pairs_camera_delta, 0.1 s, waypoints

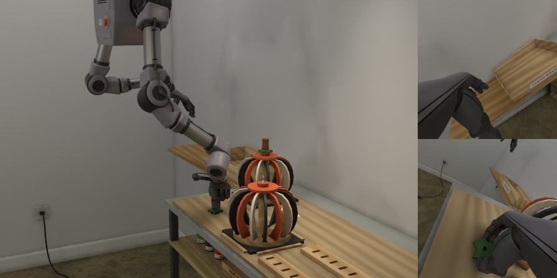R 24 259 1957, 0 98 21, 6 -21 97, 41, tips 15 19 124, 23 74 125, 5 74 125, -11 40 66, -27 37 60. L -133 -114 2576, 0 98 21, -90 10 -43, 96, tips 15 12 123, 26 -105 124, 5 -106 125, -16 -106 122, -40 -102 103. Base. Camera 697, 0 -98 -21

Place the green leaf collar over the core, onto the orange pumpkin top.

R: position x=+0 y=+0 z=+0 grip=-21 thumb thumb_x=+2 thumb_y=+26 thumb_z=-7 index index_x=-1 index_y=-13 index_z=-3 middle middle_x=+0 middle_y=-11 middle_z=-4 ring ring_x=+0 ring_y=+0 ring_z=-3 little little_x=+0 little_y=+0 little_z=-2 | L: position x=+0 y=+0 z=+0 | base forward=+0 left=+1 turn_left=+0.0
